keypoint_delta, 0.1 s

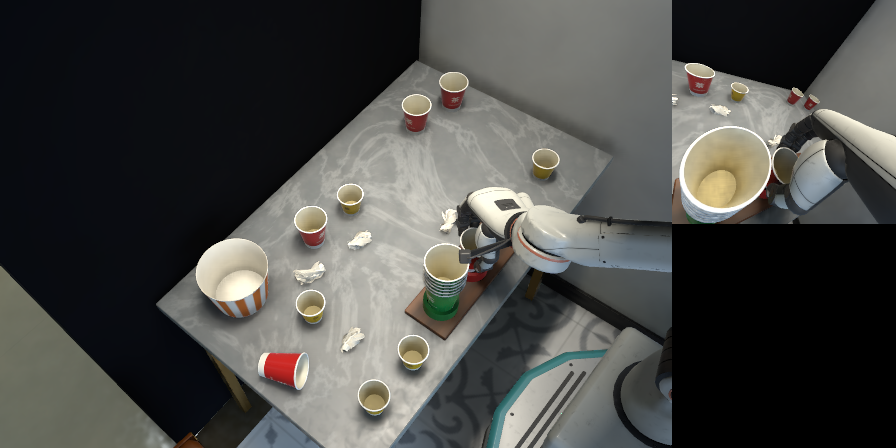R 194 1051 659, -9 99 6, -14 -8 99, 55, tips 22 27 177, 34 102 178, 9 104 178, -14 58 89, -31 56 80. Base. Camera 1152, -6 82 57, 100 7 0

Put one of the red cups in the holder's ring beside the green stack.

R500507501500500504501501495t500501500i500499500m500498500r500500500l500500500 B500500500
